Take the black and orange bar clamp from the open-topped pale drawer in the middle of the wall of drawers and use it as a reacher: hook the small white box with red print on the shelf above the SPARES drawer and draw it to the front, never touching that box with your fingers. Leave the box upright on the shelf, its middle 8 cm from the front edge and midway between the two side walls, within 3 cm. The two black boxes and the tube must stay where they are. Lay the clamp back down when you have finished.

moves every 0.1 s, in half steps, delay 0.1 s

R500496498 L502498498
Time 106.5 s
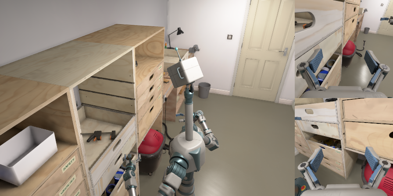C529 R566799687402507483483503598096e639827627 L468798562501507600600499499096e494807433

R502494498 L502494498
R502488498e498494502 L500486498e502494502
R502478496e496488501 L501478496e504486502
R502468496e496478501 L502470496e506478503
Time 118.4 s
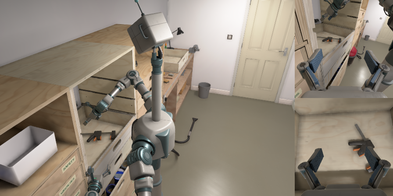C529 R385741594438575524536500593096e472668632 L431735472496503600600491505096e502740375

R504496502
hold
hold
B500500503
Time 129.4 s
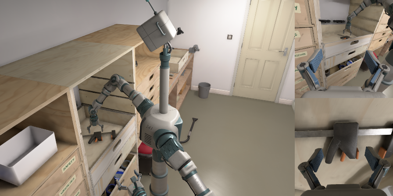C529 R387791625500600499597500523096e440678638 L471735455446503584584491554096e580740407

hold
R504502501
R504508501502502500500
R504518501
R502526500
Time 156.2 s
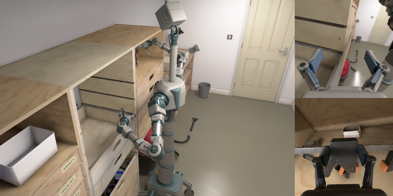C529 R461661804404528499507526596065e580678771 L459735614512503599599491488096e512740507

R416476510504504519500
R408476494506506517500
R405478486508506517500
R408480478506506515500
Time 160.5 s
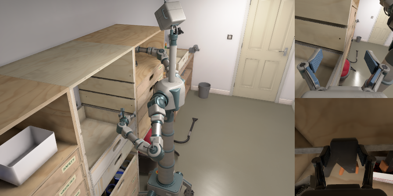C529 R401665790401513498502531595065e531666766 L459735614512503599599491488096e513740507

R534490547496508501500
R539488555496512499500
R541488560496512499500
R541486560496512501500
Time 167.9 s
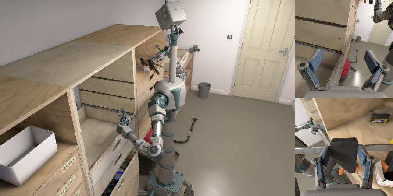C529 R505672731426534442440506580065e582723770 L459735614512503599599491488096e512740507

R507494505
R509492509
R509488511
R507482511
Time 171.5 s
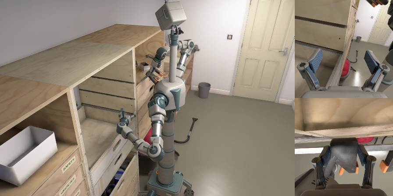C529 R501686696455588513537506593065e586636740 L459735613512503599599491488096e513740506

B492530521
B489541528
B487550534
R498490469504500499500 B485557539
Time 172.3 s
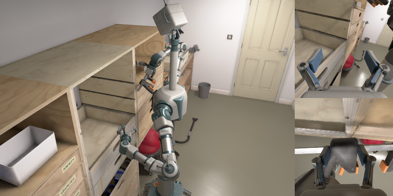C529 R488686648454589505520505598065e565634706 L462735558494502600599491506096e535741465

B486548535
B488540529
B491531522
B494520514
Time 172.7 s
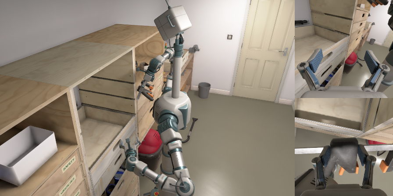C529 R486686619453588500509505599065e556637689 L469735527483502599598491517096e550740442

B498509507
B504508507
B511516516
B518528527
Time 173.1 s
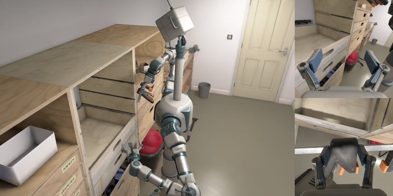C529 R485686613453588497505506600065e549638682 L472734521480503598598492521096e555740434

B523539538
B527548545
B530553550
L502502472 B532554552
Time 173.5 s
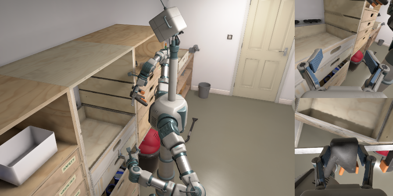C529 R468686591454588491493506600065e522634658 L466734497468504595594492533096e563741420

B530551550
B527545546
B523537539
B518527530
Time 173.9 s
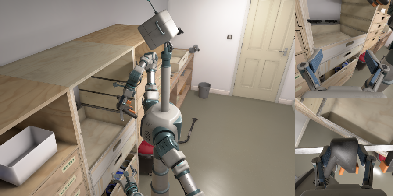C529 R452686551456589486479504598065e497637637 L465735459454502589588491546096e570740402

B512517520
hold
hold
hold
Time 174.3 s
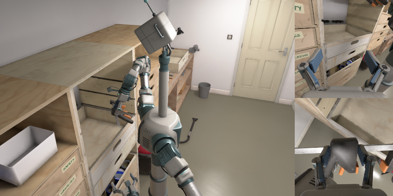C529 R448686543457589483474505596065e490639634 L465735451450502587586491550096e571740399

hold
hold
hold
hold
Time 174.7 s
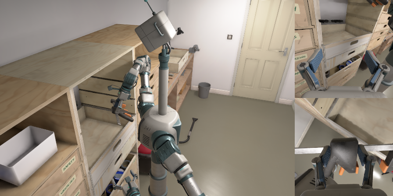C529 R449686546457588483474506596065e491637631 L465734454450503587586492550096e572740400

hold
hold
hold
R497500510500502498500 B500500500
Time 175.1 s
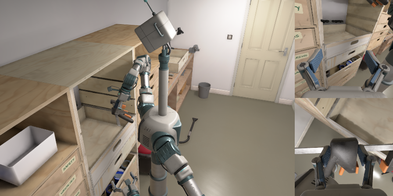C529 R449686543456588483474505596065e491636631 L466735452450503587586491550096e572740399

R488508517502504496500
R479522524503508492500
R468534528503514488500
R455544537506518485500
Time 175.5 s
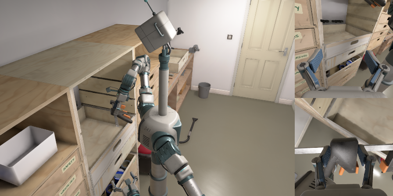C529 R445690547460591486479505598065e488637631 L466735452450503587586491550096e572740399

R446554546506522483500
R441560549506524481500
R439562551505524480500
R439562551505524480500e443520503
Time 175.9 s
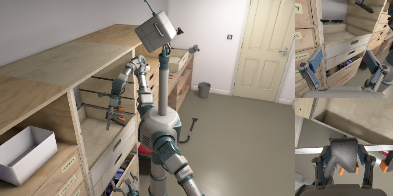C529 R434702555470595495493504600065e481638631 L465735452450503587586491550096e572740399

R441562549503526480500e441522501
R441562549503526478500e446520497
R439562549501524478500e446522495
R439562549501524480500
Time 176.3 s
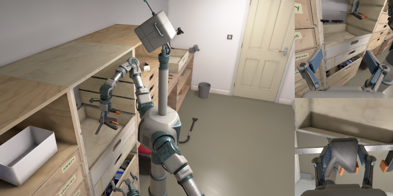C529 R420717565485599500512501599065e468643631 L465735452450503587586491550096e572740399

R440560547499526480500
R442562547499526480500
R443562549498526482500
R451562554498530486500
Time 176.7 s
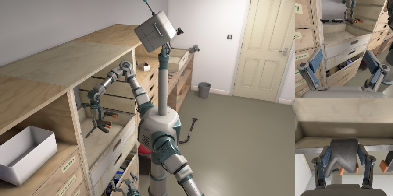C529 R406733575501600501531499595065e456650630 L465735452450503587586491550096e572740399

R460562557497532490500
R472560563497534496500
R479560570498536500500
R485560573500538502500
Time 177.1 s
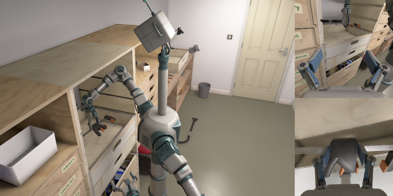C529 R397748588509600497552498585065e450658632 L465735452450503587586491550096e572740399

R488562575502538502500
R488562575504540502500
R488562575504540502500
R489560573502538502500e497544520
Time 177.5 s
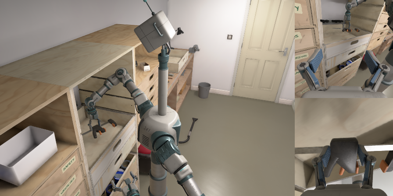C529 R393764605506600495575499566065e450666637 L465735453450503587586491550096e572740399

R489560573502538502500
R489560571502538502500
R489558567504536502500
R491552555504532502500
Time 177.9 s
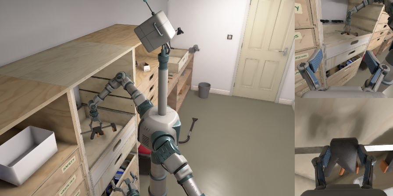C529 R390781623502600496592499539065e449678641 L465735453450503587586491550096e572740399

R493546541502526502500
R495538526500516500500
R498532514500508500500
R499526504500504500500
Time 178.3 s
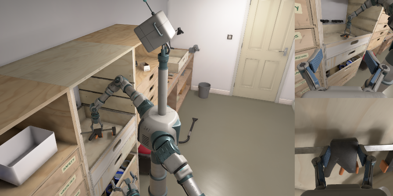C529 R388792632501600497597500524065e446683641 L465735453450503587586491550096e572740399

R502522498
R502516496
R504512497 L504498497
R502504496
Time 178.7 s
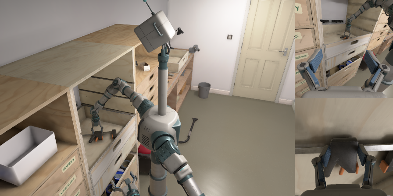C529 R388799633501600497598500522065e443686639 L465735453450503587586491550096e572740399

R504498499
R504496499
hold
hold
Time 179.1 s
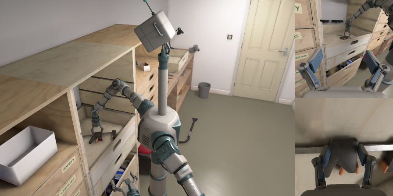C529 R388800632501600497598500522065e442688639 L465735453450503587586491550096e572740399

R504500499500500502531
hold
R504498499
hold
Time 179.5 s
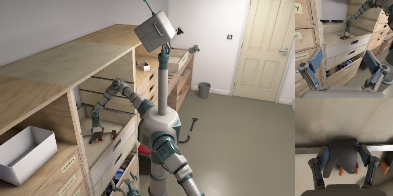C529 R388801632501600497598500522090e442688639 L465735453450503587586491550096e572740399

hold
hold
R502494498
R502488498
R502480498
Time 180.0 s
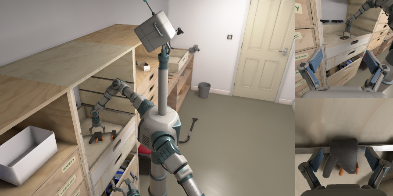C529 R388801632500600497598500522096e442688639 L465735453450503587586491550096e572740399

R505466495502498500500
R505450489504494501500
R507436473506486501500e514458500
R512430455512476503500e507446489
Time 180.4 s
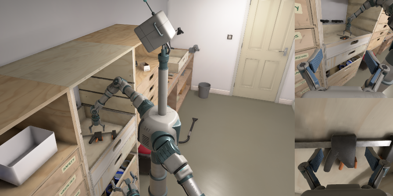C529 R388793631500600498597500525096e446681640 L465735453450503587586491550096e572740399

R514428439515468506500
R517426432517464506500
R515432433517466506500
R514442441513470506500
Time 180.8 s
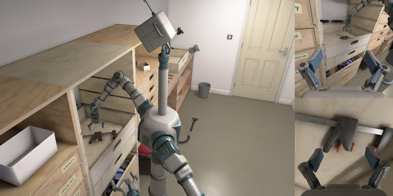C529 R390779619495600507589501545096e446668635 L465735453450503587586491550096e572740399

R511460457507478505500
R507474475506486503500
R503488490502494500500
hold
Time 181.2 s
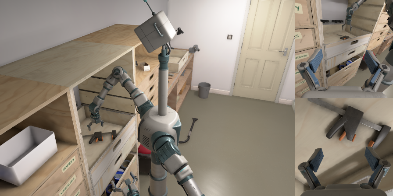C529 R392770609489598514580500560096e446658629 L465735452450503587586491550096e572740399

hold
hold
hold
hold
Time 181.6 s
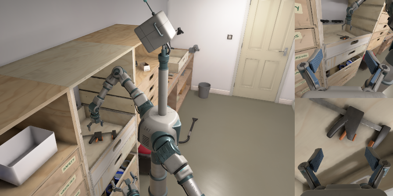C529 R392770609489598514580500560096e446658629 L465735452450503587586491550096e572740399

hold
R502498502
hold
hold
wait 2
